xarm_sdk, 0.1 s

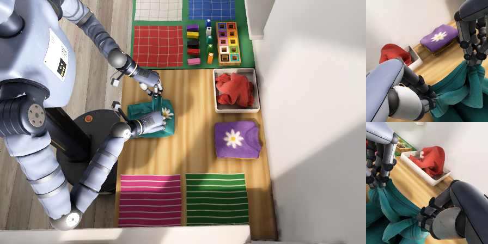R 404 -78 879, 14 29 -95, 90 36 24, 0, tips 15 43 124, 22 51 126, 4 50 126, -12 47 122, -28 49 109. L 393 33 879, 19 -25 -95, -95 21 -24, 0, tips 14 -39 125, 20 -50 126, 4 -51 125, -12 -47 122, -28 -49 109. Base. Camera 488 -535 1985, 2 37 -93, 100 -3 1
right.set_servo_cartesian([403.8, -78.1, 878.6, 165.7, -12.0, 114.9])
right.set_gripper_position(0)
right.move_thumb(15.3, 43.4, 124.3)
right.move_index(22.4, 50.7, 125.8)
right.move_middle(4.4, 50.2, 126.2)
right.move_ring(-12.1, 47.0, 121.9)
right.move_little(-27.7, 48.8, 109.5)
left.set_servo_cartesian([393.2, 33.4, 878.8, -165.6, -11.2, -105.1])
left.set_gripper_position(0)
left.move_thumb(14.3, -39.3, 124.6)
left.move_index(20.4, -50.4, 125.6)
left.move_middle(3.9, -50.8, 125.2)
left.move_ring(-12.4, -47.2, 122.1)
left.move_little(-27.9, -49.1, 109.2)
base.move(0.0, 0.0, 0.0)

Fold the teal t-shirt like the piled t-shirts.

right.set_servo_cartesian([386.9, -79.5, 862.1, 164.5, -12.0, 115.2])
right.move_thumb(19.4, 75.2, 106.7)
right.move_index(18.6, 30.8, 116.1)
right.move_middle(4.7, 40.0, 119.8)
right.move_ring(-12.1, 46.9, 121.8)
right.move_little(-27.7, 48.7, 109.5)
left.set_servo_cartesian([376.7, 31.5, 862.5, -164.3, -11.4, -105.4])
left.move_thumb(19.2, -72.4, 107.3)
left.move_index(19.3, -31.2, 116.3)
left.move_middle(4.8, -41.8, 120.3)
left.move_ring(-12.4, -47.0, 122.0)
left.move_little(-27.8, -49.1, 109.2)
